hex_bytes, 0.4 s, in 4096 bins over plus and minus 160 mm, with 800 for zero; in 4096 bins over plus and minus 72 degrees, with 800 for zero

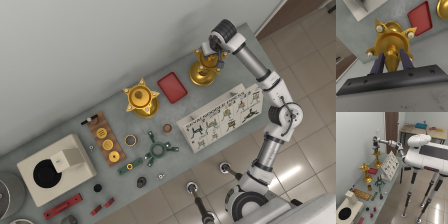R 185 987 350, 0 100 1, -96 0 -29, 41. Base. Camera 2056, 0 99 10, 100 0 0

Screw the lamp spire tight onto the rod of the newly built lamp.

8007FC7F7800800803C6F800800800
